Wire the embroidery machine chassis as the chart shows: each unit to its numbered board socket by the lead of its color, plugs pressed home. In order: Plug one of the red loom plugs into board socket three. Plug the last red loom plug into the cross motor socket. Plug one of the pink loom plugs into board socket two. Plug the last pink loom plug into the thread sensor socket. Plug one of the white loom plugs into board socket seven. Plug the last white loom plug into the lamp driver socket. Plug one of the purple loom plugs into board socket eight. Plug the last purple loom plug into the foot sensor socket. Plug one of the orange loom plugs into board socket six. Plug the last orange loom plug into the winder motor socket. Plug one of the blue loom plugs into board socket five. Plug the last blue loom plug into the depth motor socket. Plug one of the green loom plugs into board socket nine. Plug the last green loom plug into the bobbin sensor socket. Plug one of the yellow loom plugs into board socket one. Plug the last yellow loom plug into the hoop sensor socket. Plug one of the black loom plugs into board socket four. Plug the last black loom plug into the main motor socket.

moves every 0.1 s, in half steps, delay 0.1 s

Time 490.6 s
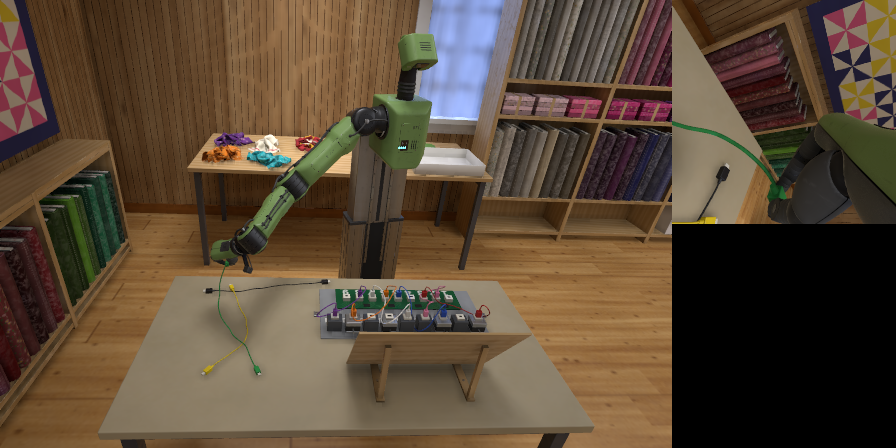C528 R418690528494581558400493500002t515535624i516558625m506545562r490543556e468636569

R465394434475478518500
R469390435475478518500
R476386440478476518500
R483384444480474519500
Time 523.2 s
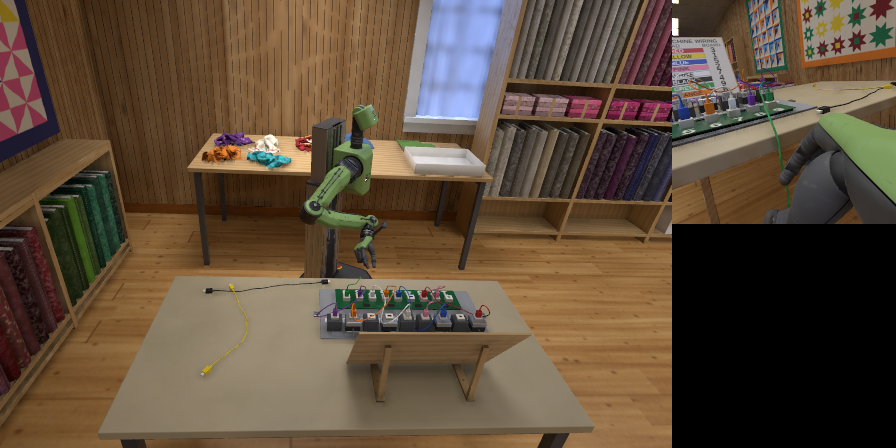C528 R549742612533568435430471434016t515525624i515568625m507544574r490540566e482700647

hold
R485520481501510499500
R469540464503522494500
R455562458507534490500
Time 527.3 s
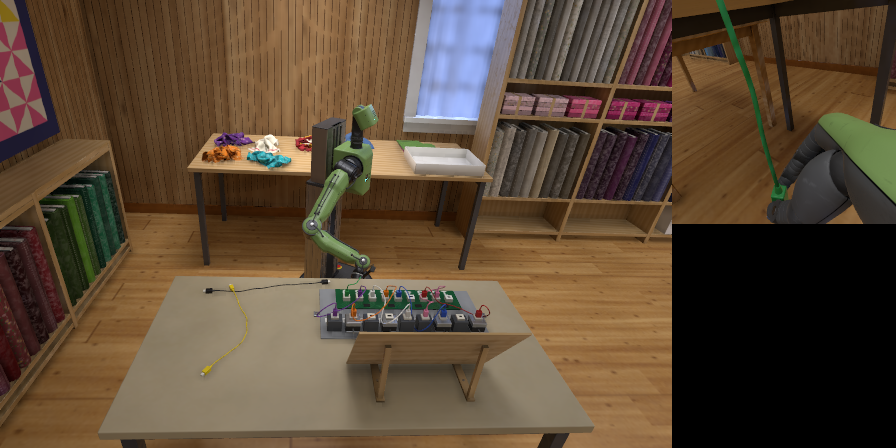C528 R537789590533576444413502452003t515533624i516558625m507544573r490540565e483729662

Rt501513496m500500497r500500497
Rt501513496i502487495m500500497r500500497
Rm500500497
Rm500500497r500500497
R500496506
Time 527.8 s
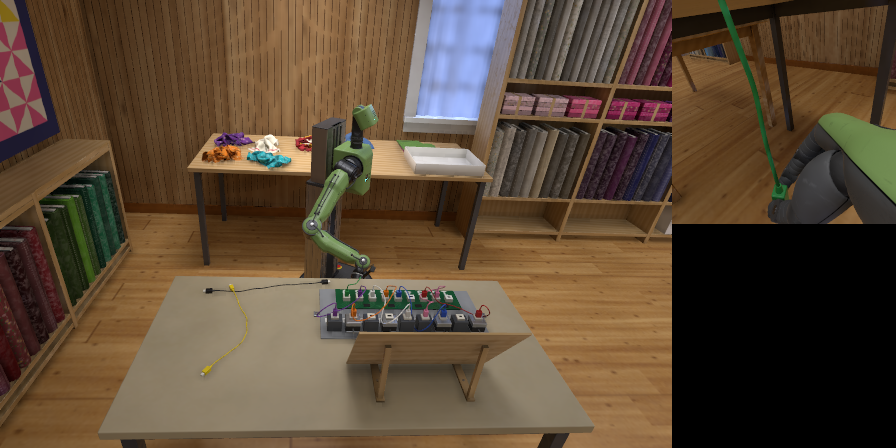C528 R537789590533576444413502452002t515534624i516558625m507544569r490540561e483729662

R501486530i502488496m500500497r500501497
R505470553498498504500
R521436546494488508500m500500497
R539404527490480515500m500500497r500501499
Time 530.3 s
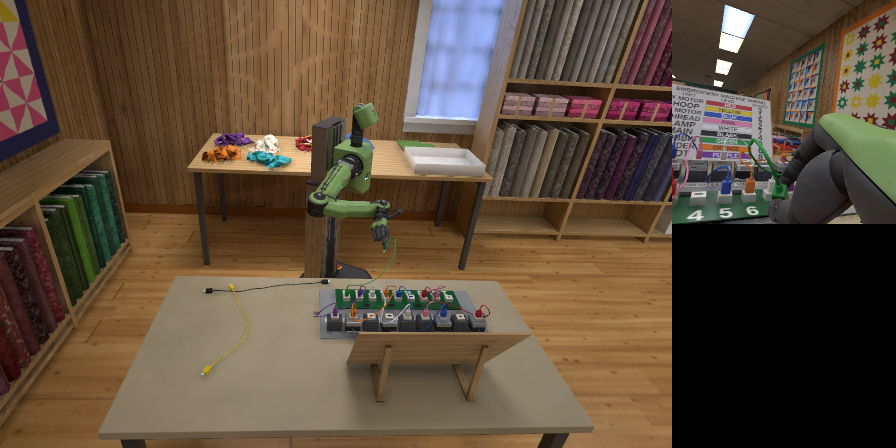C528 R561708599520566428455440433002t515534624i516558625m507545562r489543556e489687642

R500466500e500462500
R500482500
hold
hold
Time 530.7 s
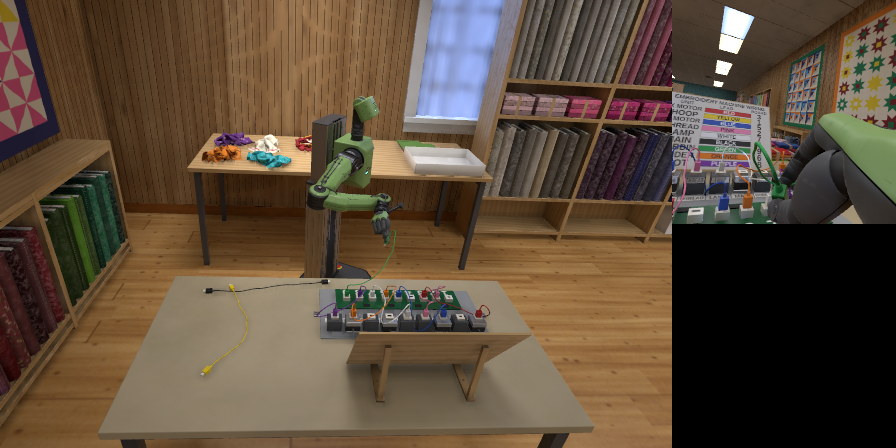C528 R561701599520566428455440433002t515534624i516558625m507545562r489543556e489680642

hold
hold
hold
B501500499
B508500496
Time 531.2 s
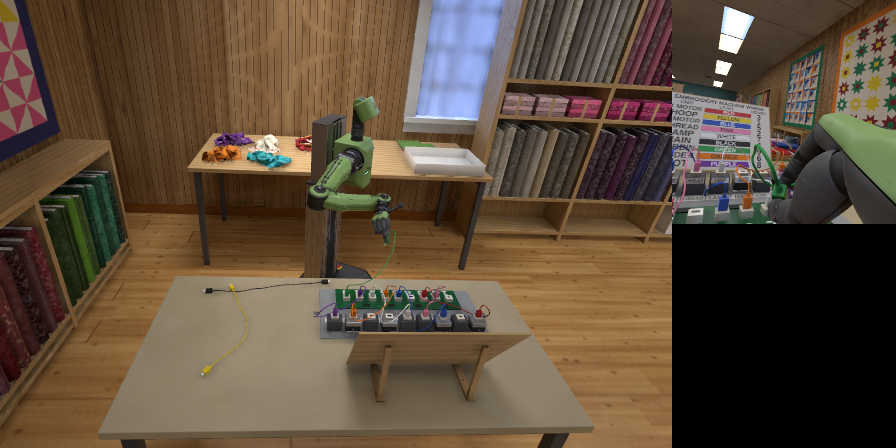C528 R561701599520566428455440433002t515534624i516558625m507545562r489543556e489680642

B520500491
B532500486
B542499482
B551499477
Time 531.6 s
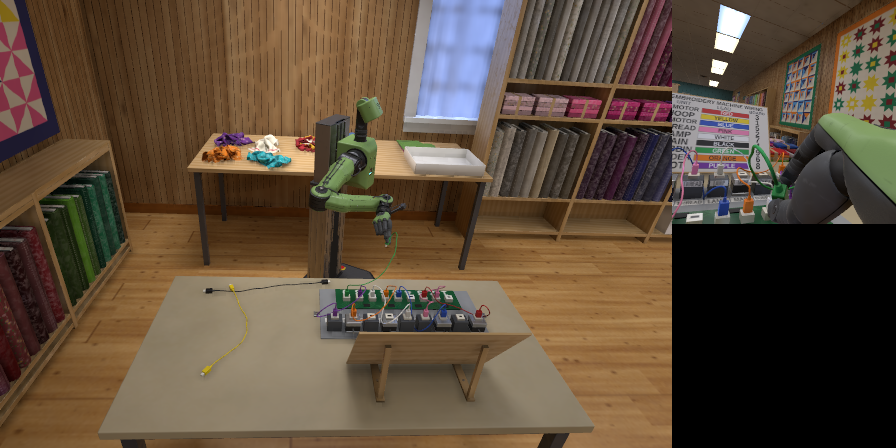C528 R563701595518566427453440435002t515534624i516558625m507545562r489543556e493680640

B558499475
B562499473
B565498470
R500500500 B563498470
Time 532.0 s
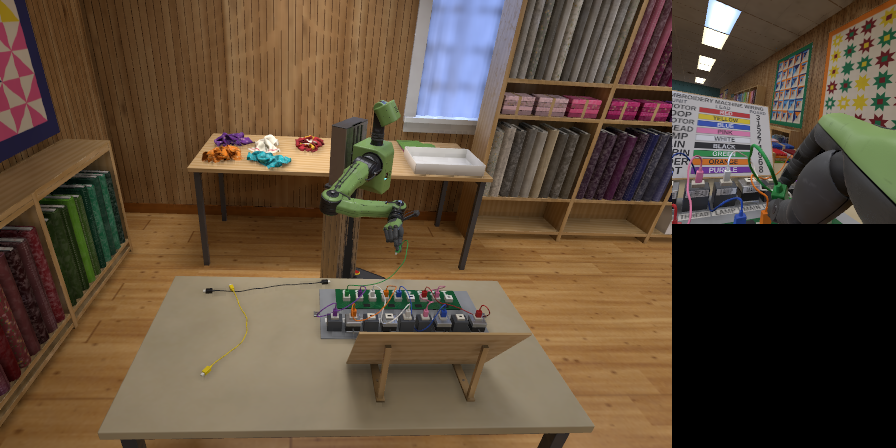C528 R572701581512566426449440438002t515534624i516558625m507545562r489543556e505680631

B560499473
B554499477
B547499478
B536499482
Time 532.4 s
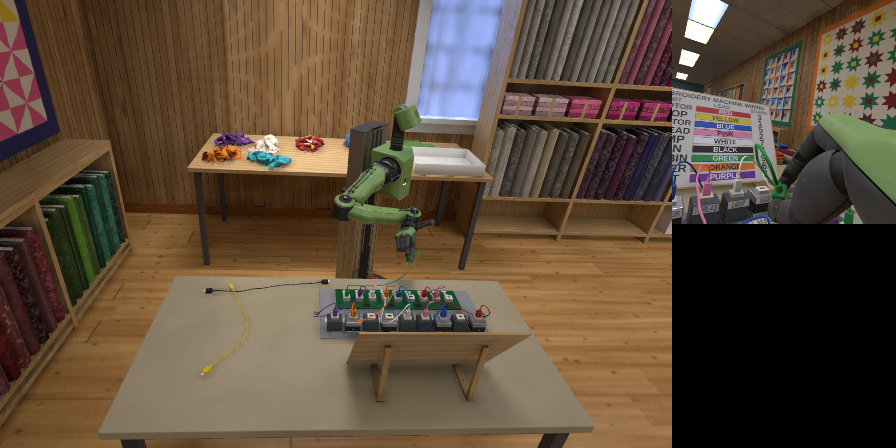C528 R580701566506566425444440443002t515534624i516558625m507545562r489543556e517680621

B525500489
B512500495
hold
hold
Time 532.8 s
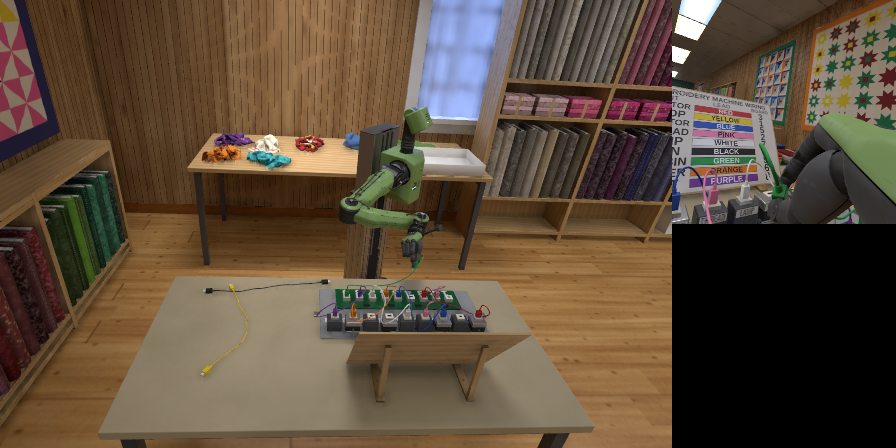C528 R583702558503566425442440445002t515534624i516558625m507545562r489543556e523680617

hold
hold
hold
hold
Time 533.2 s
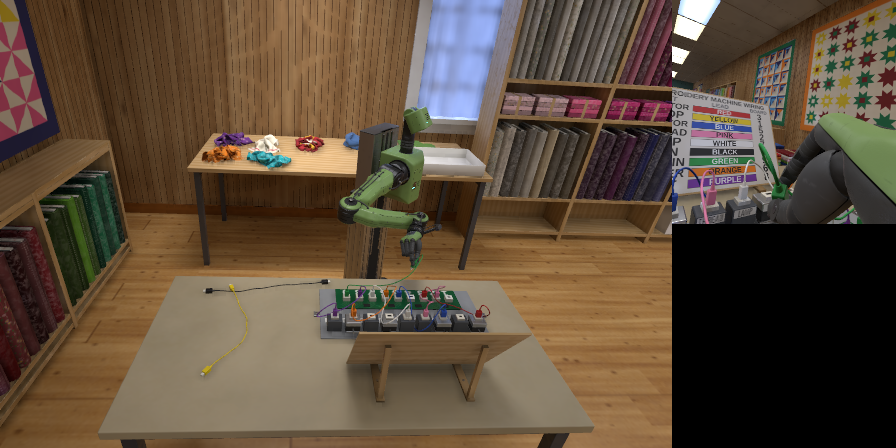C528 R582701559503566425442440445002t515534624i516558625m507545562r489543556e522680617

R499498496
R491494470497504500500
R481490441496508501500
R467484416496512501500
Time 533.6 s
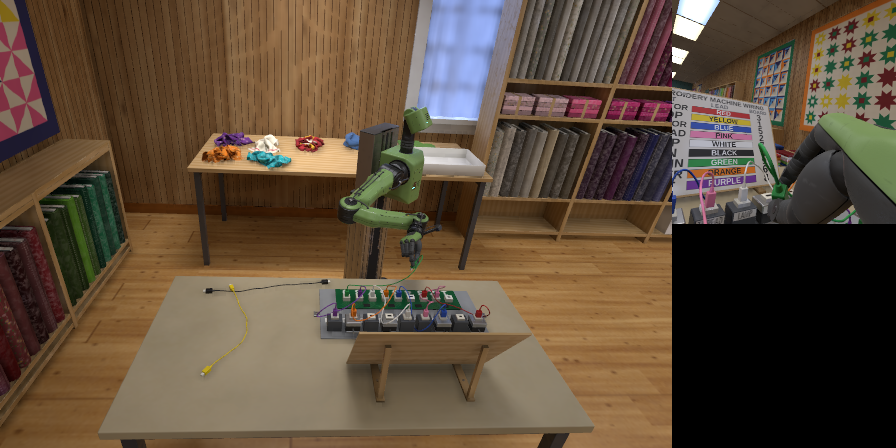C528 R581701556502566425441440446002t515534624i516558625m507545562r489543556e522680617

R452480402494514500500
R439476398494516500500
R429472402493516498500
R419468408493518496500
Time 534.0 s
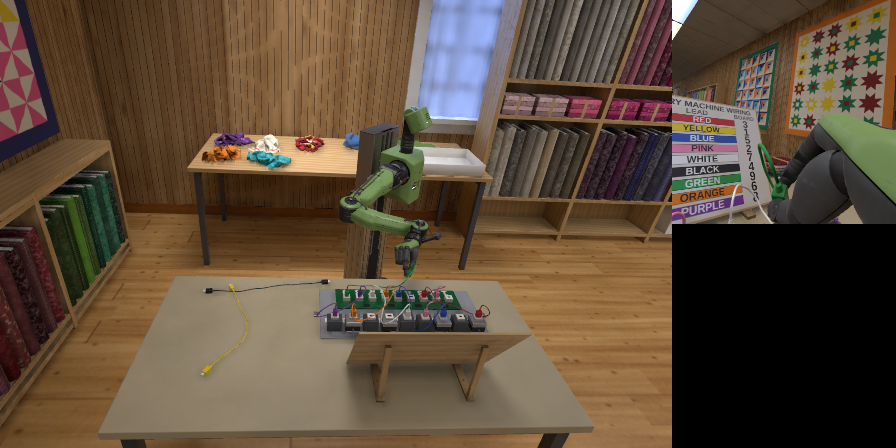C528 R571697536494563423436438454002t515534624i516558625m507545562r489543556e523679616

R409466418493520493500
R399468430493526487500
R393472444496530479500t501512497i502486495
R403484465498534469500
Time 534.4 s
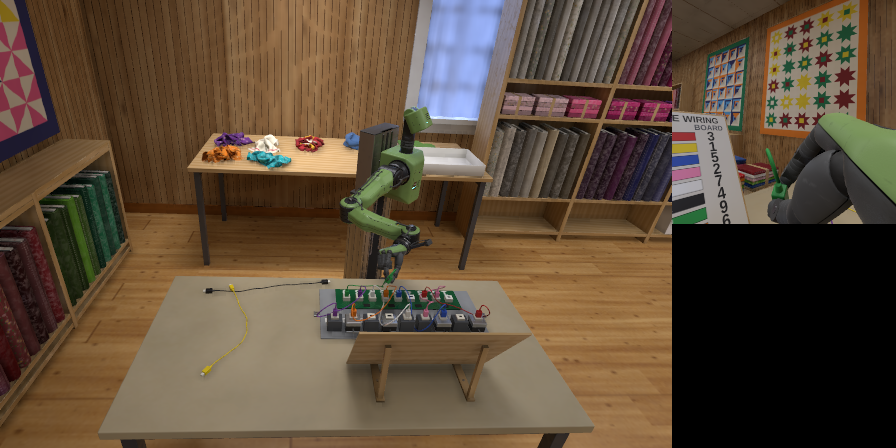C528 R551690517485561422426441468002t515534624i516558625m507545562r489543556e524680615

R424498484501536460500
R458512499506534456500
R487522507508528454500
R515538510513524455500
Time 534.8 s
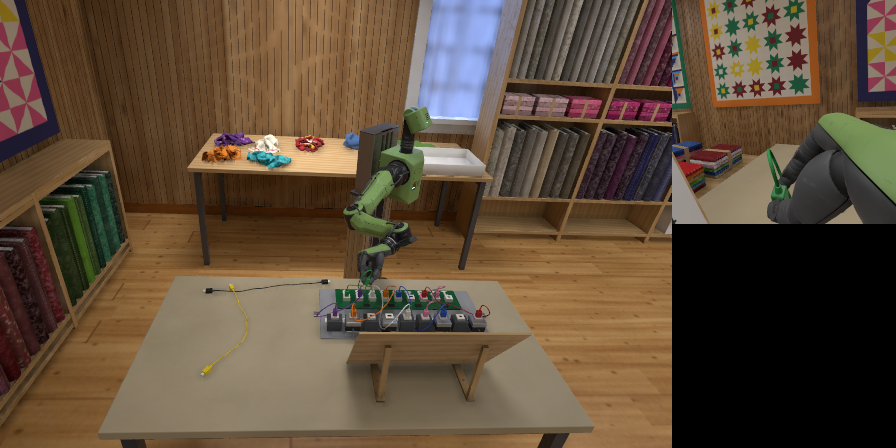C528 R535690512484567428407465488003t515534624i516558625m507545562r489543556e531686613

R531552509515520458500
R527562505511514473500
R514564503506508492500
R503542503
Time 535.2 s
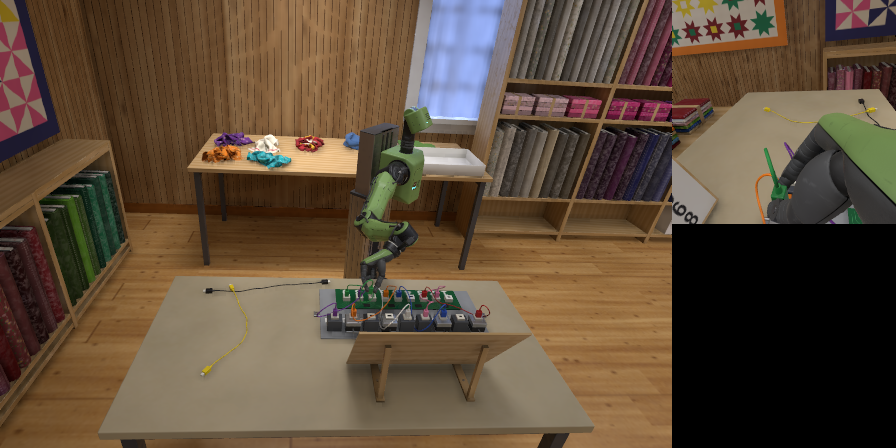C528 R540701514495577436400494501003t515534624i516558625m507545562r489543556e542692610

R499514501
hold
hold
R508506503
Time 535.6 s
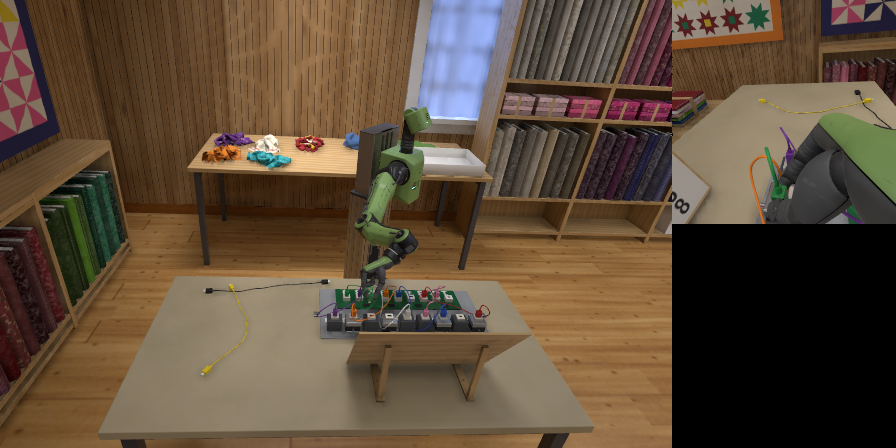C528 R540706514494577437400494502003t515534624i516558625m507545562r489543556e543694610

R515512508
R520514509501500499500
R520516509
R520518509
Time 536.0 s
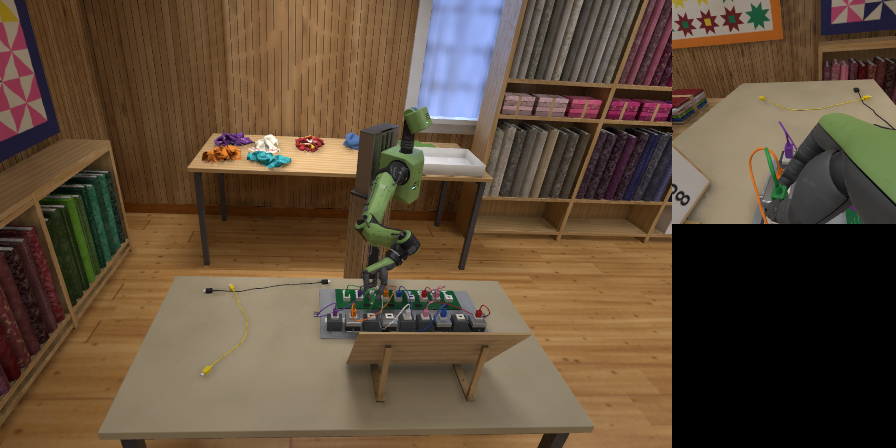C528 R543708516494578437400494502003t515534624i516558625m507545562r489543556e543695610

R515520508501500499500
R511520506
R510522505
R506524503
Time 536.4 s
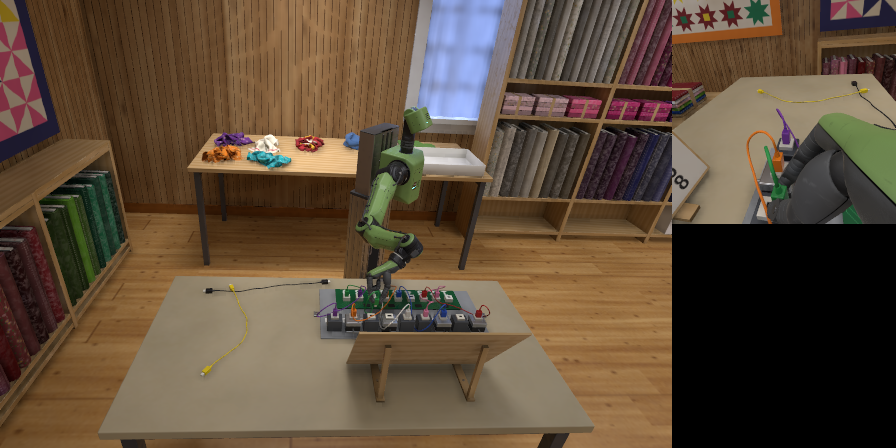C528 R546713517495578438400495502003t515534624i516558625m507545562r489543556e544698611

R501526499
R499518490499498499500
R499508482499498496500
R501500477497496494500
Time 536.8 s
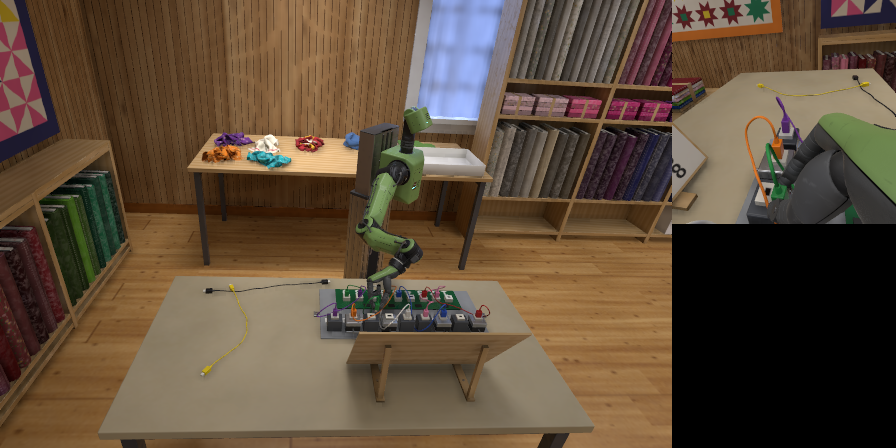C528 R547718517496578438400495502003t515534624i516558625m507545562r489543556e544700612

R499498476497494494500
R499500476497494494500
R501500477497494494500
R500498486
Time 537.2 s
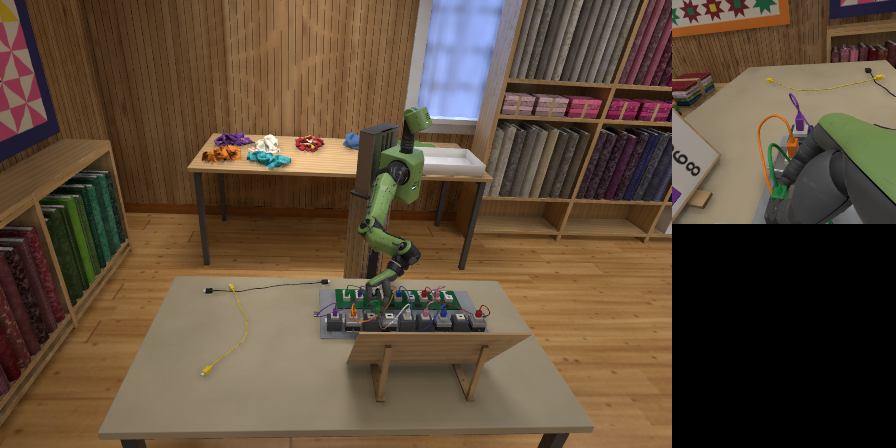C528 R547718511501577436400500498003t515534624i516558625m507545562r489543556e547699610

R500498497
R500490506499502501500
R498484510500502503500
R491486508503502503500
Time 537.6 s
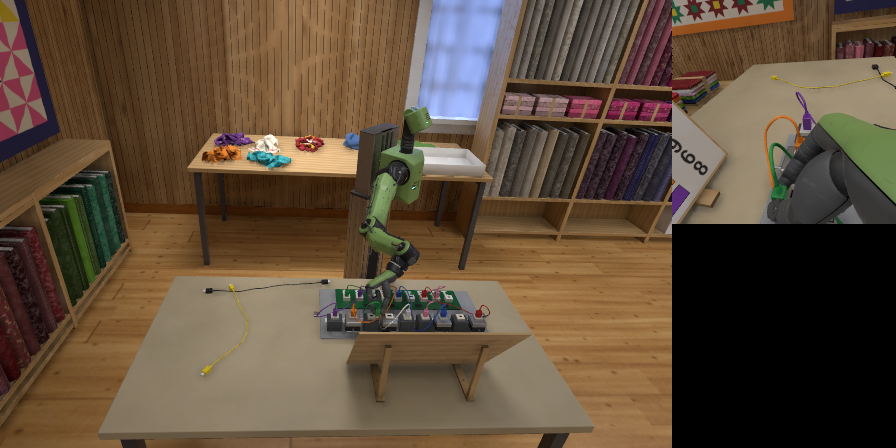C528 R547717510503576436400501497003t515534624i516558625m507545562r489543556e547698610

R481490504503504503500
R475496499500504503500
R477502499500502503500
R489502500
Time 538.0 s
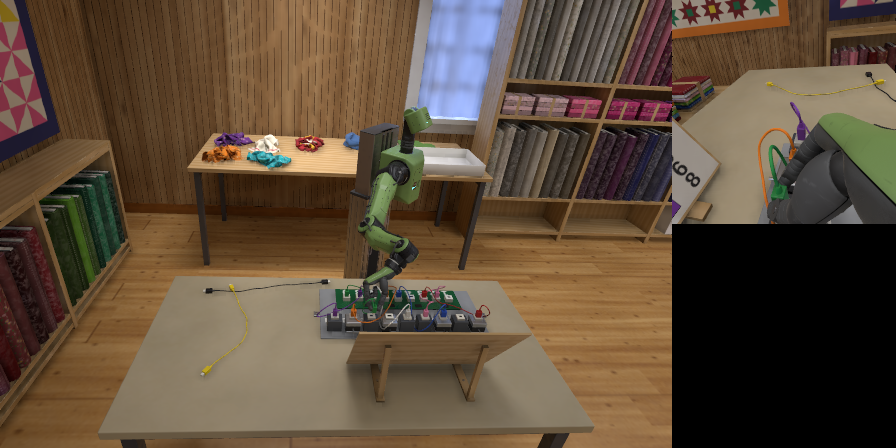C528 R543715511500577436400499499003t515534624i516558625m507545562r489543556e546697610

R496500501
R499500501
R499500501500500500500
R500502500t502515495i503485495
R501506501t502518494i503483494
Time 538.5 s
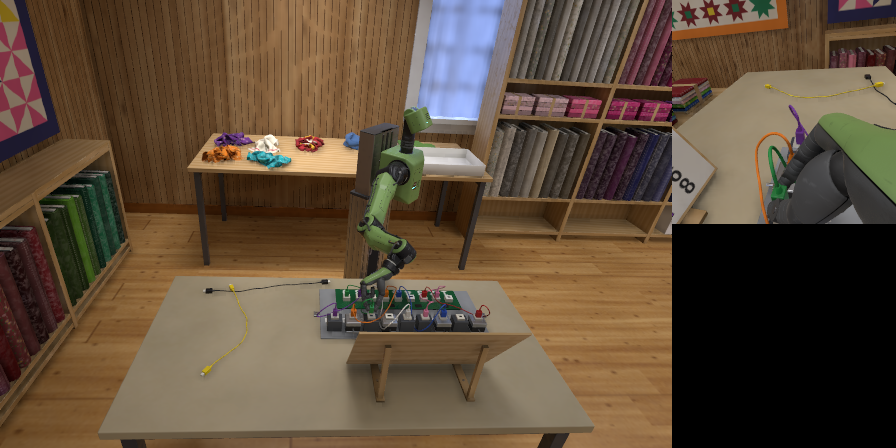C528 R541716511499577437400498500003t515534624i516558625m507545562r489543556e545697610

R503510503499502499500i503483493
R501510501
R501510501i503482493
R503506503
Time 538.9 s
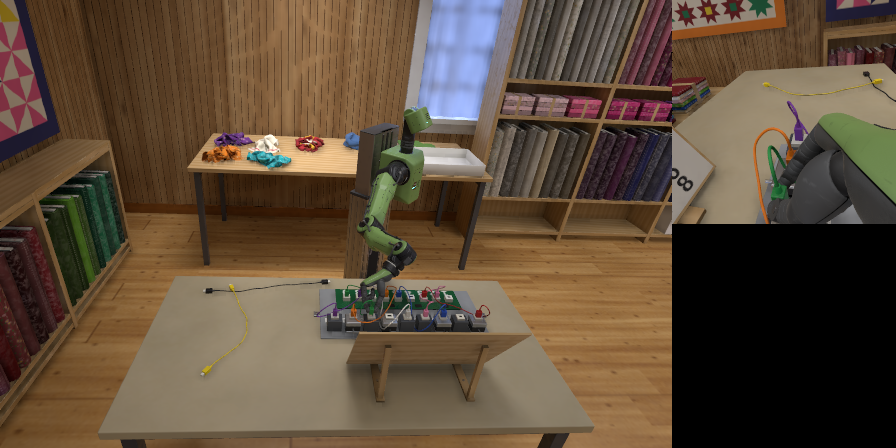C528 R542717511499577436400499501002t515534624i516557625m507545562r489543556e545697610

R505504506
R507504504501500501500
R508504506
R508504506
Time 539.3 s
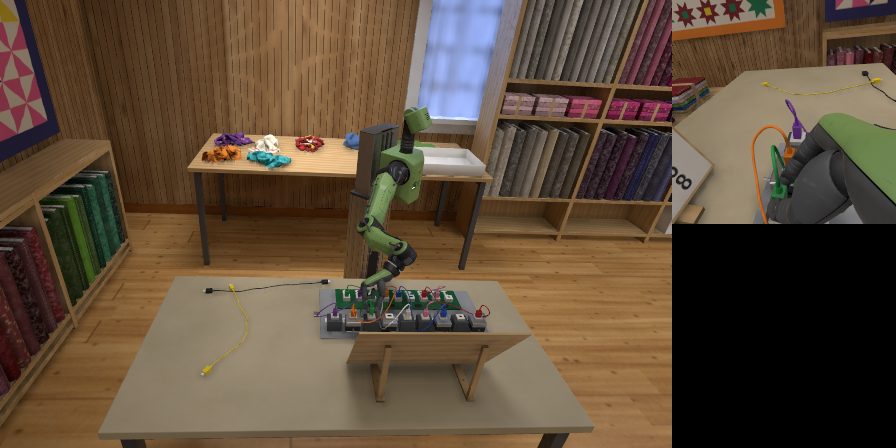C528 R542718512498577436400498501002t516534624i517558626m507545562r489543556e545698611

R505504506
R500502503500502500500
R499502501
R497504497501500501500
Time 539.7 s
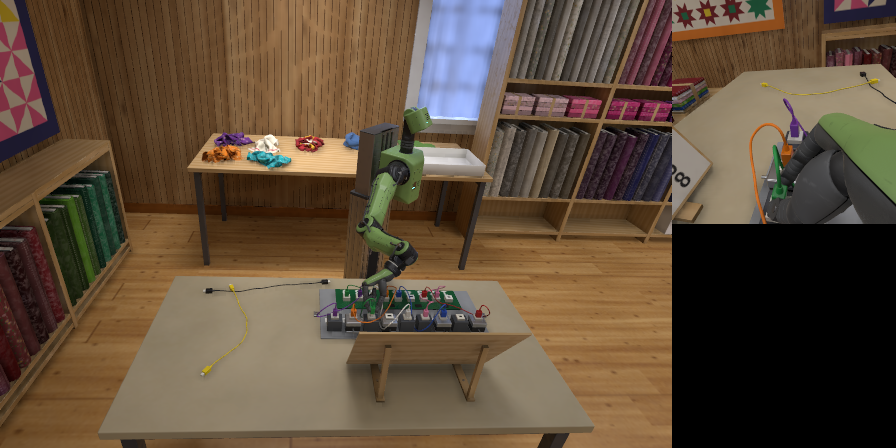C528 R543718513497577436400498501002t515534624i517558626m507545562r489543556e545698611

R497506494501498501500
R497506494
R499508496501498501500
R499510496501496501500
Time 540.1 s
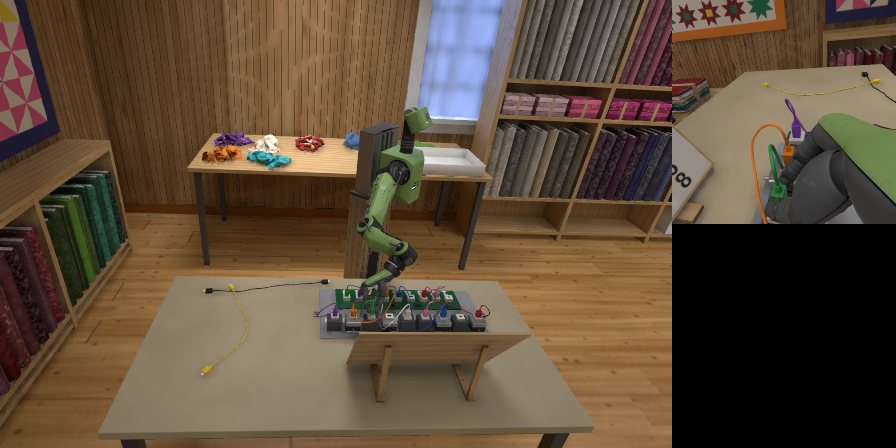C528 R542718512498577436400497500002t516534624i517558626m507545562r489543556e545698611

R500512497
hold
hold
hold
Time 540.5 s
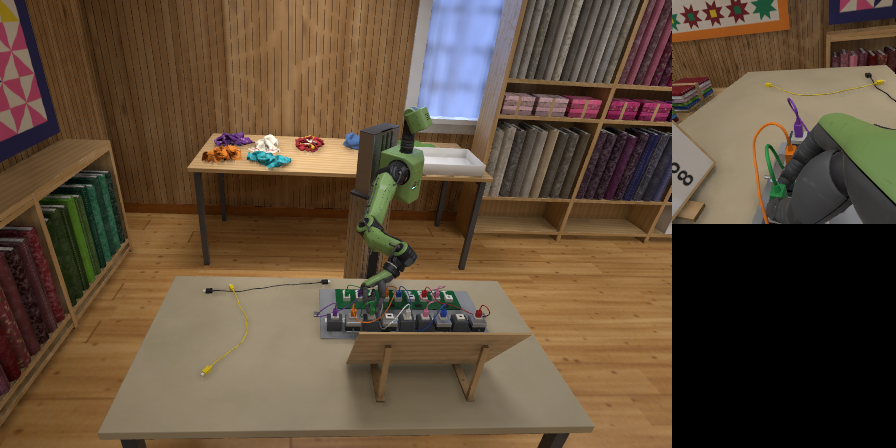C528 R543719511498577436400497499002t516534624i517558626m507545562r489543556e545698611

R499512499501498501500t501521491i503479490m499500501
R497516500501498504500t502530486i505470484
R497518500501498504500t502531485i505469483
R497520497501498504500t502532485
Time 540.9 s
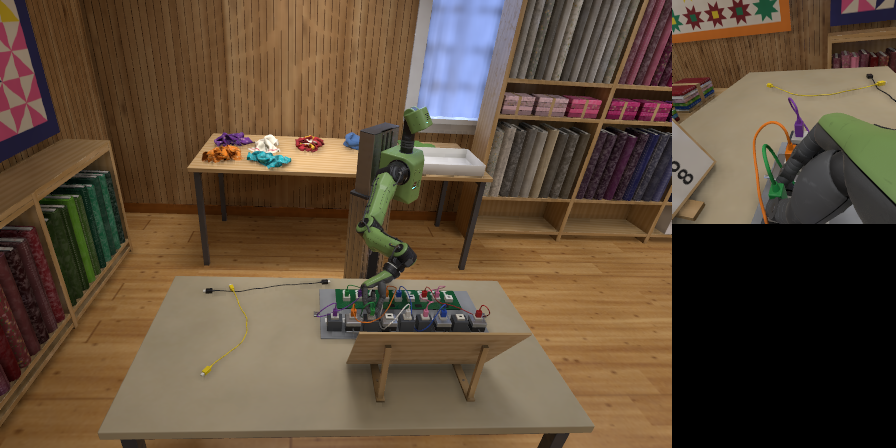C528 R542719512498577436400495498002t517534624i519557625m506545563r489543556e544699611

R497524497503496503500
R500526497503496503500
R500530497503496503500
R500530497503498503500
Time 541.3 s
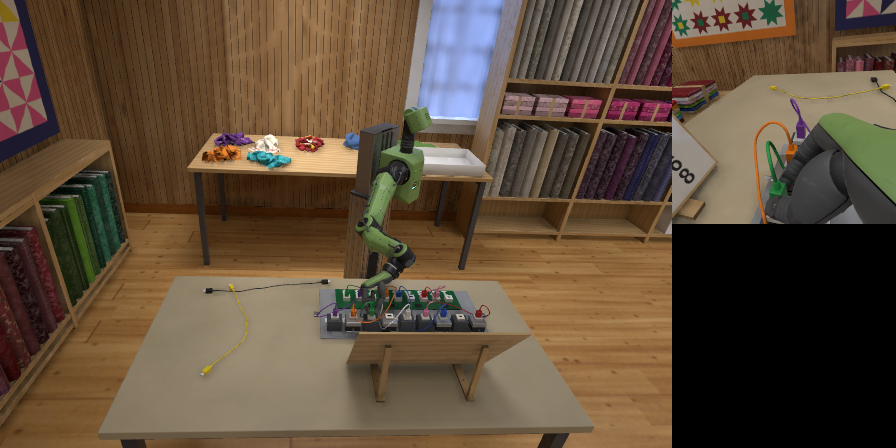C528 R542720512498576435400493495001t518535624i516557625m506545563r489543556e543699612

hold
hold
R497514497503504497500t501524490i505476489
R499504499503508494500t500508497i501491497
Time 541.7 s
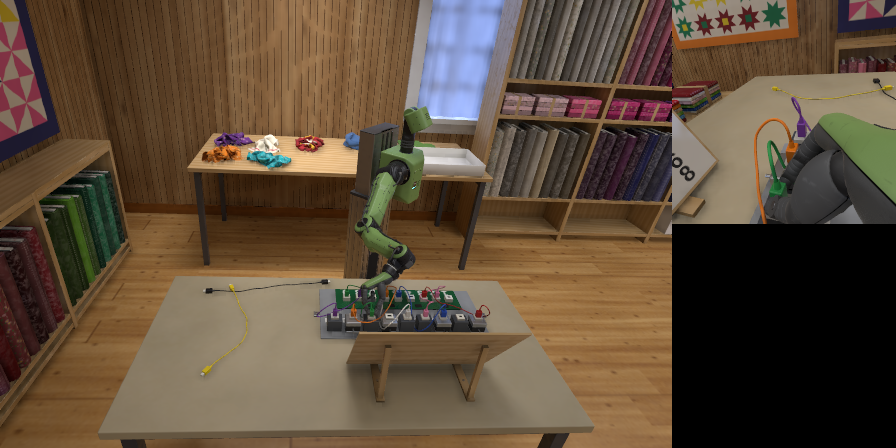C528 R542721512498576435400492494001t518535624i516557625m506545563r489543556e543700612

R499504499503506494500t500499500i500501500
Rt501498500i500502500
Rt501498500i500503500
Rt500497500i499504500
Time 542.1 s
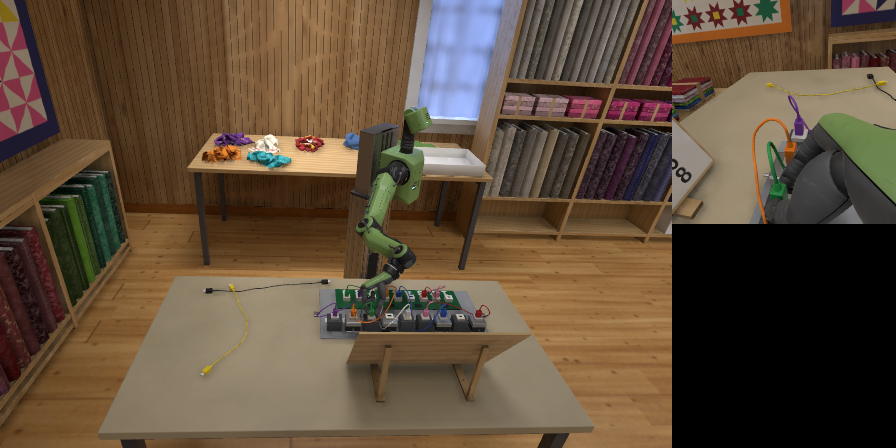C528 R542721512498577436400495498005t518533624i516559625m506545563r489543556e544699611

Rt498496500i499505500m500499505r500498504
Rm500500505r501499505
Rt498499500m500500505r501499505
R501496504501500501500t498500500m500501504r500499506
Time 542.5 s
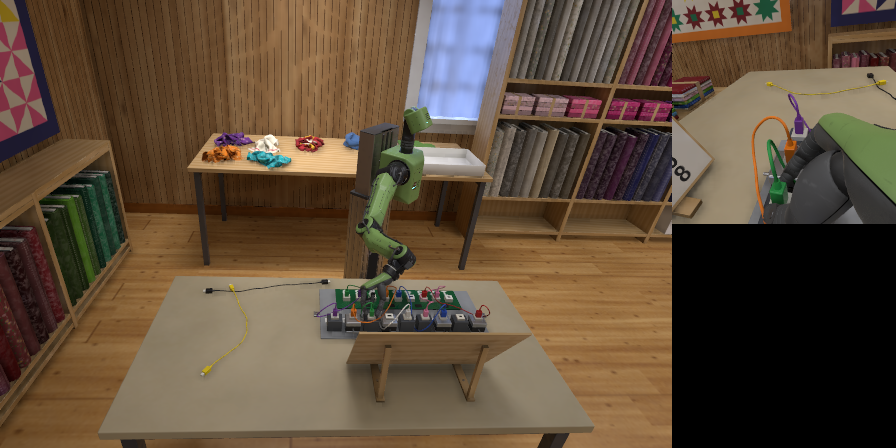C528 R542721511498577436400495498011t517529624i515564625m506544567r490541559e544699611

R502486523507506504500m500498505r500499505
R503474544511510509500
R504446560511508517500m500499503r500500502
R505426567512502524500t500497500i500503500
